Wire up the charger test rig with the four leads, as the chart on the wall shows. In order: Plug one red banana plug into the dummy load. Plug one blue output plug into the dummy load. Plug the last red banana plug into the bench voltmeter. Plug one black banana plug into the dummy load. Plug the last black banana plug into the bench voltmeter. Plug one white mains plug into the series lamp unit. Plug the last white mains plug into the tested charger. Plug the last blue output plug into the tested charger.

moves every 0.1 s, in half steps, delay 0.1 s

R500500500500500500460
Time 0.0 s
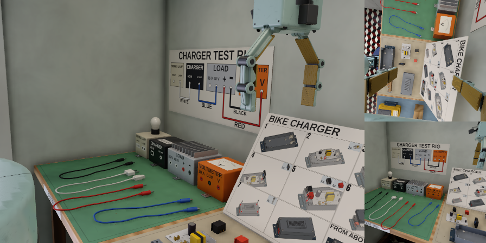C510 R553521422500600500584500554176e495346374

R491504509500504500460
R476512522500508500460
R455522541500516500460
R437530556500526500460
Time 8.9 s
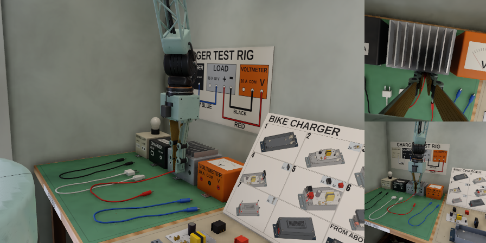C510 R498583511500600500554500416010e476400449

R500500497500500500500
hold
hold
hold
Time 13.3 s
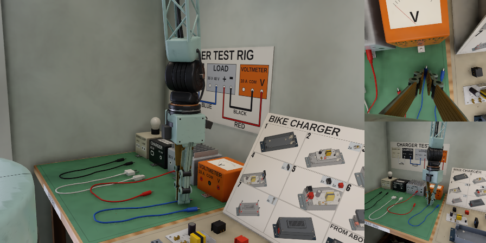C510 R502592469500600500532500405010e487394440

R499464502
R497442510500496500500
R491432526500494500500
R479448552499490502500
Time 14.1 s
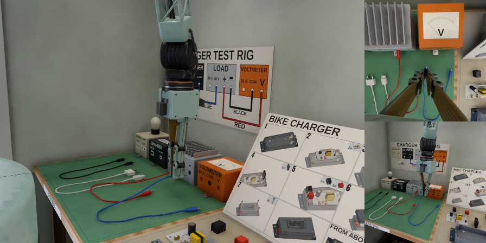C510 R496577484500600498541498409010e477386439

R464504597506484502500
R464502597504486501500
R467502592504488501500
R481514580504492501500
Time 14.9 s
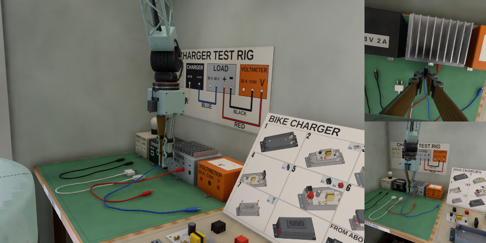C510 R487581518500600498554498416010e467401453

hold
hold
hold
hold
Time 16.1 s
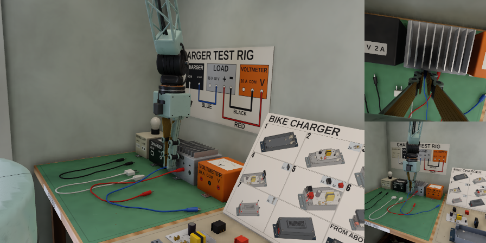C510 R491583520499600499554500416010e470404453

hold
hold
R505500504
R498500499
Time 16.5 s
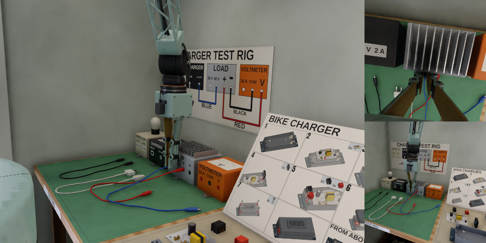C510 R492583521499600500554500416010e471405453

R497500498
hold
hold
R500500497498500499526
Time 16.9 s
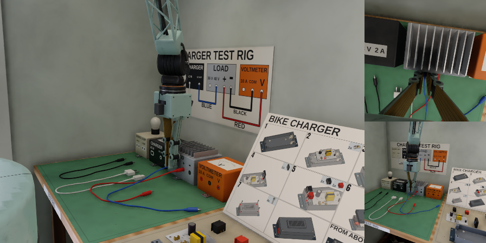C510 R492583521500600500554501416010e471404453

hold
hold
hold
hold
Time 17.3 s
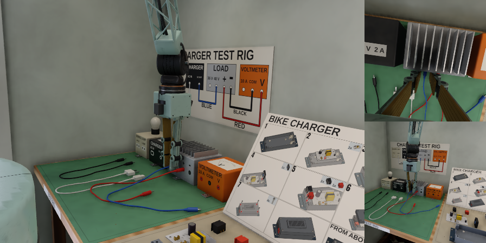C510 R492583520500600500554500416036e470404453

R500500500
R498490499
R497474498
R490462483
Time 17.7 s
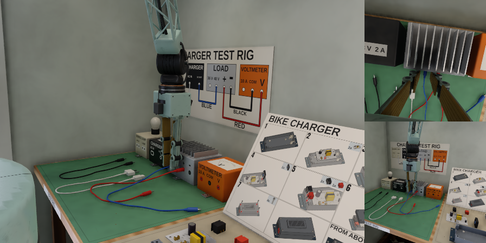C510 R492582520500600500554500416036e470403453

R481462459500496500500
R473476436500492500500
R467496416500488500500
R466510408499486502500
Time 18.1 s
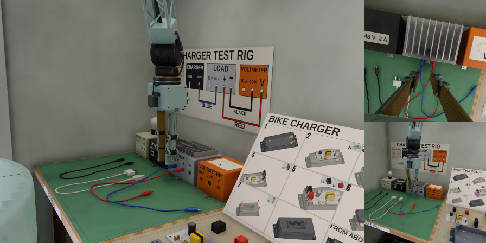C510 R487576510501600501557501418036e468394448

R465514405497484500500
R469512410496486502500
R472512423496488502500
R480508439496492502500
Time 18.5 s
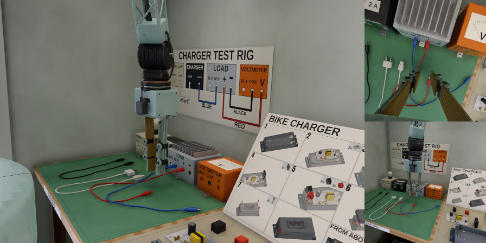C510 R480578491500600502566501425036e466387443

R483506455494494501500
R490504473
R497502490497500500500
hold
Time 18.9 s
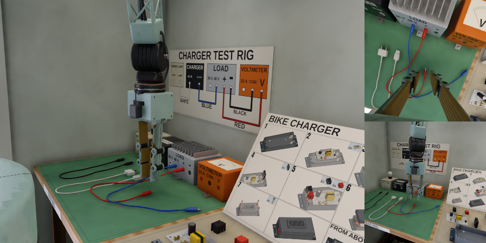C510 R477579483500600501569500427036e465385442

hold
hold
hold
R491514491500500500488
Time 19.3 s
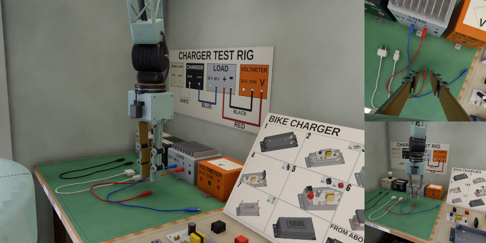C510 R478579483500600500568500427036e465385442

R483528485
R480544483
R485550487
R491544491
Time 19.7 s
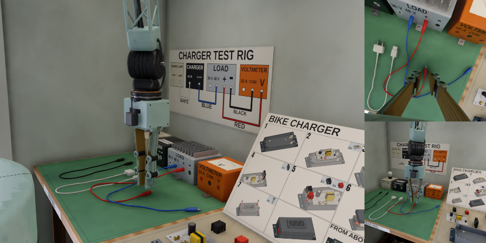C510 R475586480500600500568500427024e464388445

R497530498
R500514500
hold
hold
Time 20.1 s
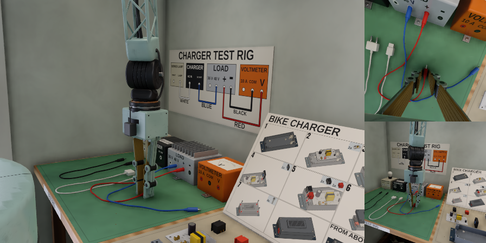C510 R474592480500600500568500427024e465394448

hold
hold
R500500500500500500476
hold
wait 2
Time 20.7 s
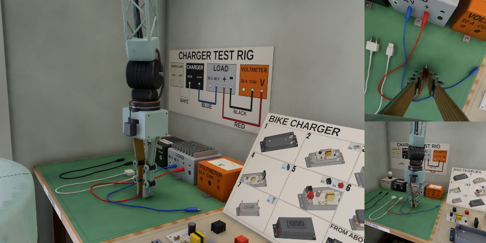C510 R474592480500600500568500427011e465394448

hold
hold
R500496500
R500482500
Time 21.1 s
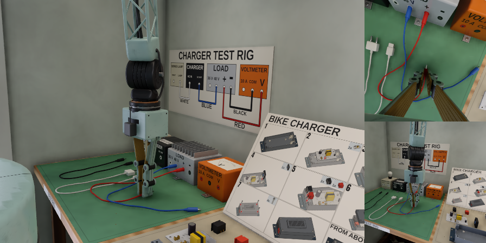C510 R474592480500600500568500427010e465394448

R504468498
R526456492500502500500
R552456483499506502500
R575470476499510502500
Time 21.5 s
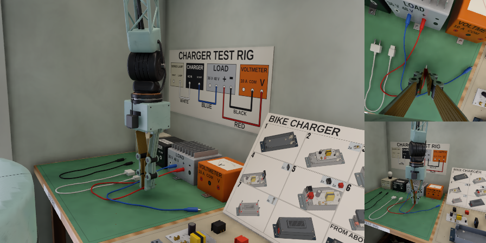C510 R477585479501600501568500426010e465389445

R588486471499514502500
R594498470498514499500
R595496468498514499500
R594496467500512497500
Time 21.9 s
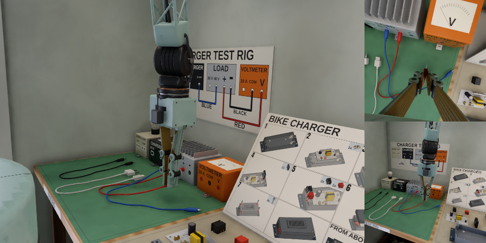C510 R495581473499600500561501420010e479386437

R594498470500512497500
R583502479500508497500
R569506491498504496500
R547510500498502496500
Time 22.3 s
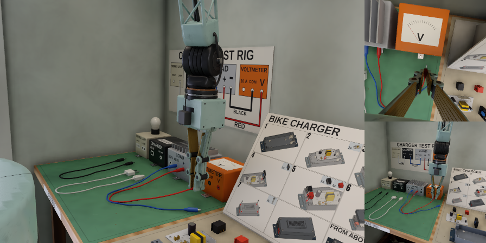C510 R514581468498600501555502416010e492386431

R530512507
R514508508
hold
hold
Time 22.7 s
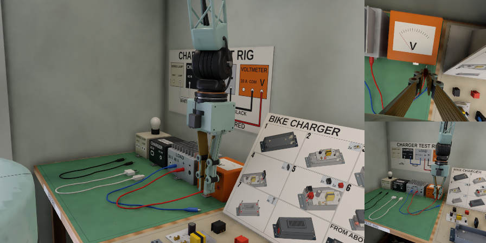C510 R519583469499600500554500416010e497389431

hold
hold
R503500502
R508500506
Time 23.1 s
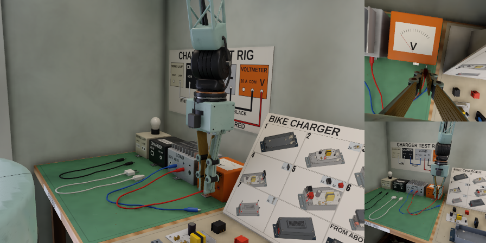C510 R519583469500600500554500416010e496389431

R511502508
R511500508
R511500508
R513500509
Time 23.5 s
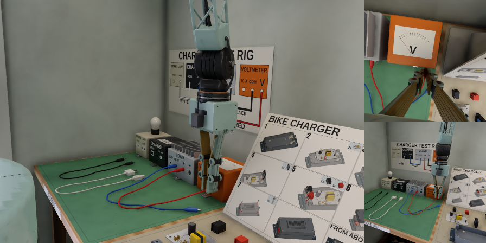C510 R521583470500600499554500416010e497390431

R515500511
R518500513
R519500514
R521500515
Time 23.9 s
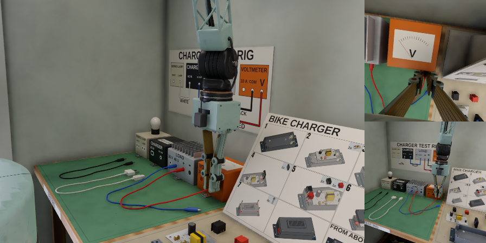C510 R523583471499600499554500416010e498391431

hold
hold
R505502506
R499500502
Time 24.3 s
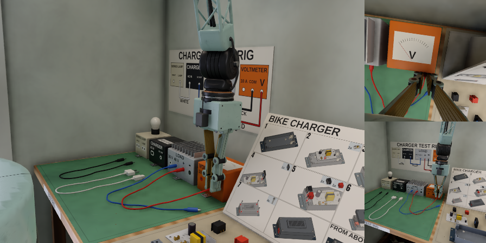C510 R524583472499600499554500416010e499391431

R497500500
hold
hold
R500500500500500500526
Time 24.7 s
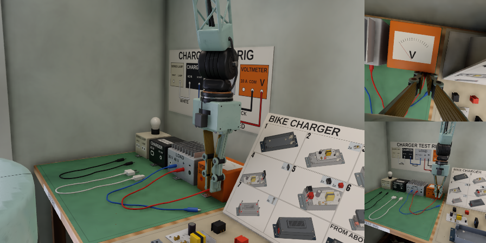C510 R524583472500600500554500416010e498391431

hold
hold
hold
hold
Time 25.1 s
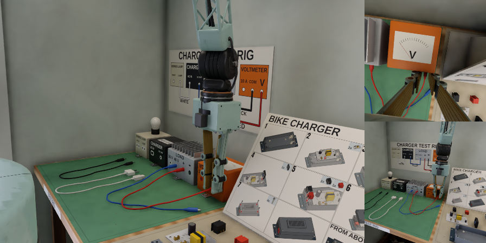C510 R524583472500600500554500416032e498391431

hold
R498490499
R495472496
R483460510
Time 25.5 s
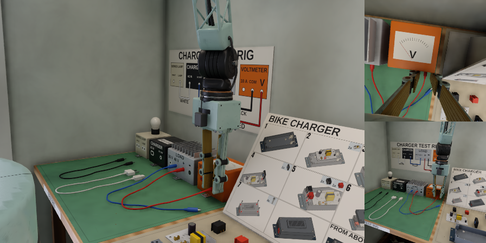C510 R524582472500600500554500416036e498390431

R465460534
R447474558498498499500
R437490573498496499500
R431502581500494500500
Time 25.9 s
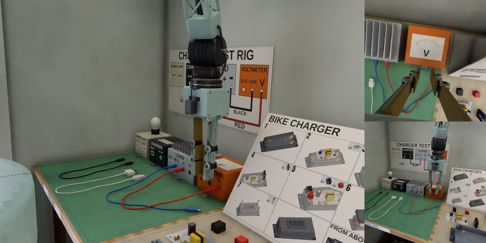C510 R515575479500600500555500416036e491385431

R431506584502494501500
R433506582502494501500
R433506582502494501500
R433506582502492501500
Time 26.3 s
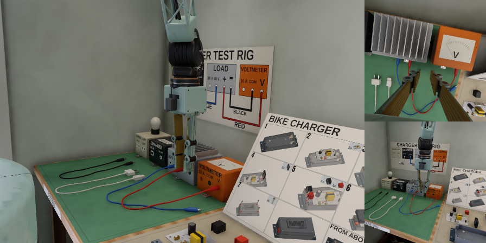C510 R501576497501600499558499419036e479389440

R433506582503492502500
R431506584503494502500
R431506584503494502500
R430506582503494502500
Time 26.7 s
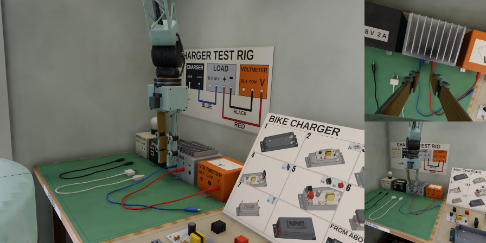C510 R487577514501600498562498422036e468395449

R433506582504492501500
R433506582504492501500
R433506582503494502500
R433506582503494502500
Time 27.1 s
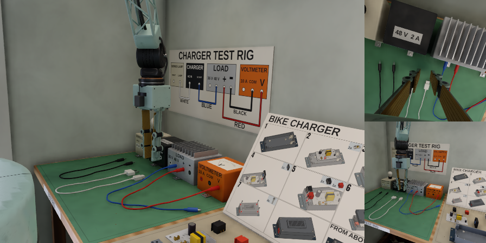C510 R472578531501600499566499425036e457403456

R433506582
R435506579504496501500
R444506570504496501500
R454504556
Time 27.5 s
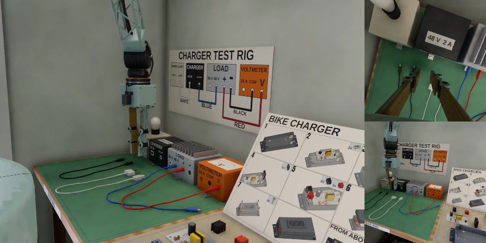C510 R458579548500600498569498427036e448412463

R468504541
R481502523
R494502508
hold
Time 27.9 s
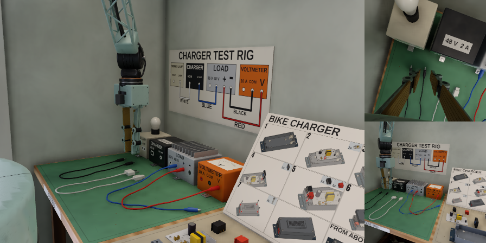C510 R452580555500600499569499428036e443418466

R502498501502498501500
hold
hold
hold
R491514491500500500488
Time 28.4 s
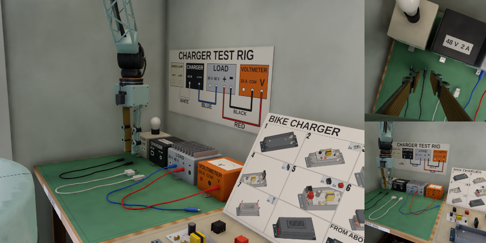C510 R452580555500600500570500428036e443418466

R483528485
R480544483500498500500
R485548487
R491542491
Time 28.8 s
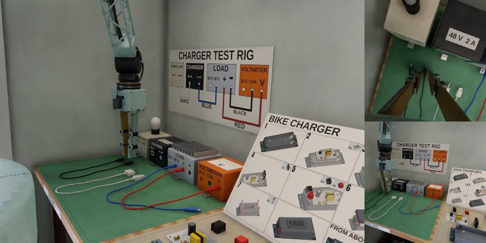C510 R450585553500600500570500429024e441420467

R497530498
R500516500
hold
hold
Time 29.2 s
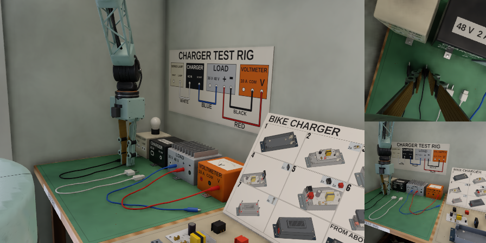C510 R449592552500600500570500429024e441424469

hold
hold
R500500500500500500476
hold
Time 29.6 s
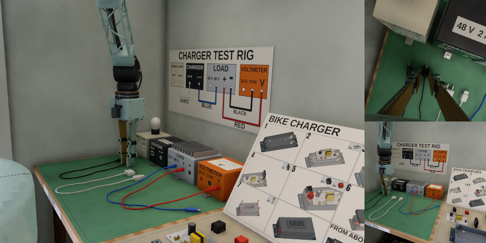C510 R449592552500600500570500429024e441424469

hold
hold
hold
hold
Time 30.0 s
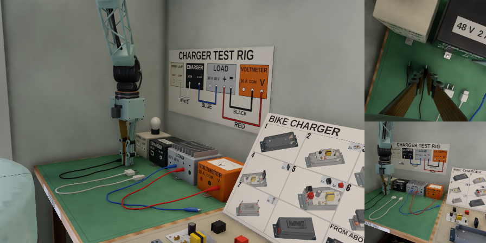C510 R449592552500600500570500429010e441424469

R500496500
R500478500
R502458497
R512436484500502500500
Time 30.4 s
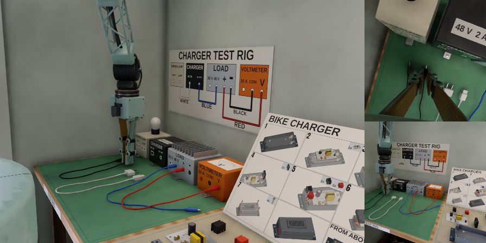C510 R449589552500600500570500429010e441422468

R528432466500504500500
R550450442499508502500
R566480424497510500500
R573500414497510500500
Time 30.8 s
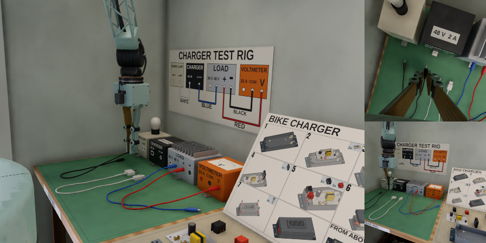C510 R456577543500600502567501426010e444409462

R574500413496510499500
R574500413496512499500
R574502413496512499500
R572500412496510499500
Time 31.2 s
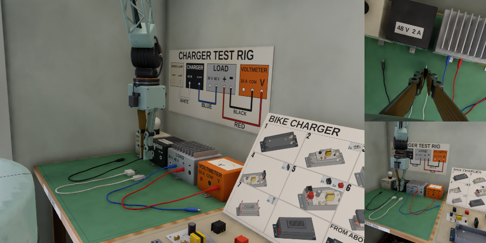C510 R471578525499600502561502421010e455400455

R571500413496510499500
R573500414496510499500
R573502417497508498500
R570512435497506498500
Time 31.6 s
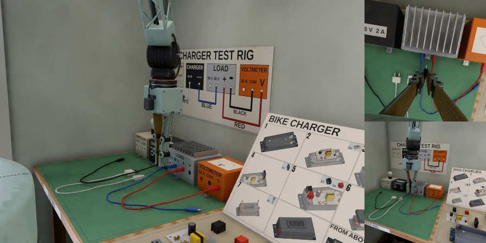C510 R486578507499600501556501417010e467393448

R562522456
R547528483
R529524501
R511516508
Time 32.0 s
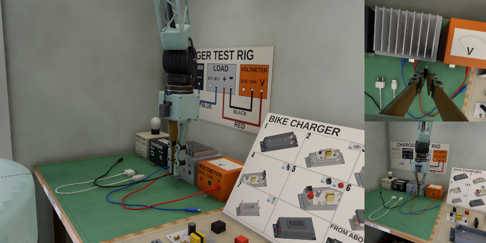C510 R498582499499600500554501416010e477394445

hold
hold
R500498500
hold
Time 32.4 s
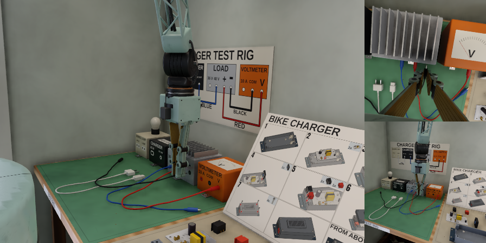C510 R499583500500600500554500416010e477396446

hold
R505500504
R510500507
R512500507
R511500505
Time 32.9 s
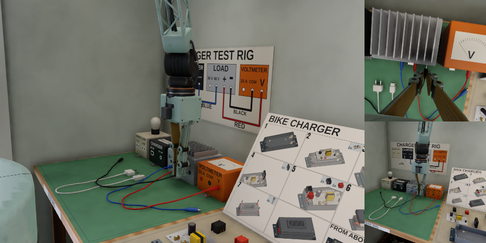C510 R500583501500600500554500416010e478396446

R512500507
R513500509
R517500510
R517500510
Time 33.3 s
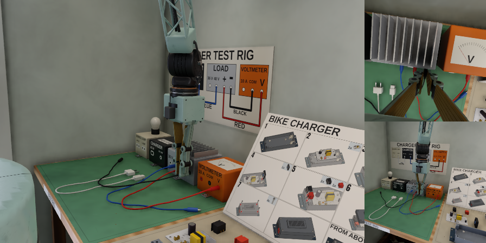C510 R502583502500600500554500416010e479397446

R519500511
R521500513
hold
hold
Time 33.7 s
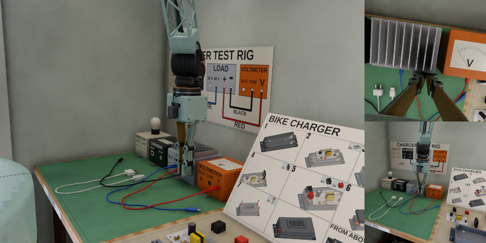C510 R504583503499600499554499416010e480399446

R506500505
R498500499
hold
R500500497
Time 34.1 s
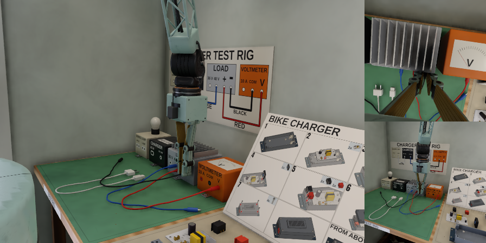C510 R503583503500600500554500416010e480398446

hold
hold
R501500498500500500520
hold
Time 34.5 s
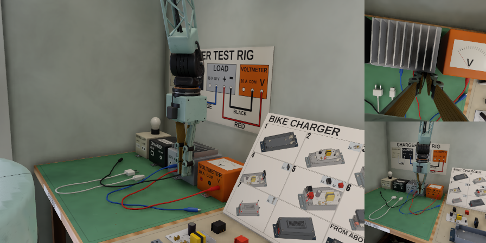C510 R503583503500600500554500416010e480398446

hold
hold
hold
hold
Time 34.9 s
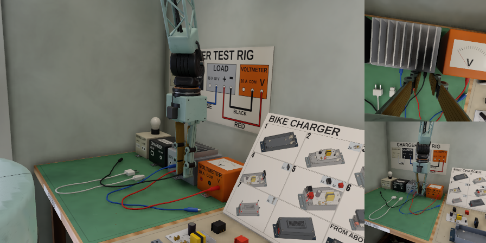C510 R503583503500600500554500416030e480398446

R498490499
R495470496
R481458509500498500500
R461460533500492500500
R440478558498486499500
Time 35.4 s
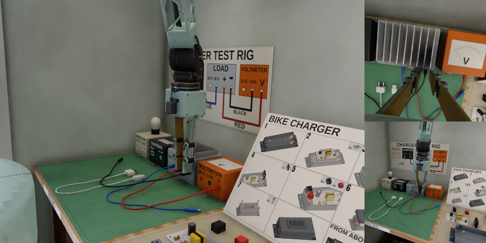C510 R502578503500600501555501416030e478394444

R430492572498478499500
R424504576500474500500
R425510579502470501500
R425508579502468501500
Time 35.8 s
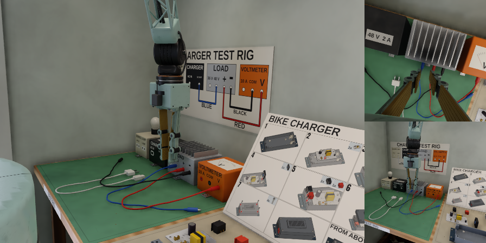C510 R488575517501600499566499425030e467396450

R425506579502466501500
R423508578502464501500
R425508579503464502500
R425508579503464502500
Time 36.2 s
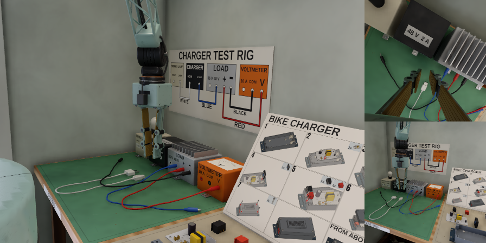C510 R472577533501600498582499443030e456404457

R425508579503466502500
R423508578504468501500
R425508579504468501500
R428506574503472502500
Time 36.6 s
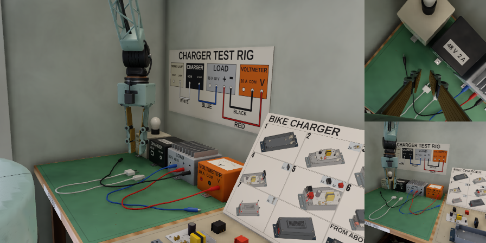C510 R457578550501600498594499465030e445414464

R436506567503478502500
R448506554504486501500
R463504540504492501500
R479502525
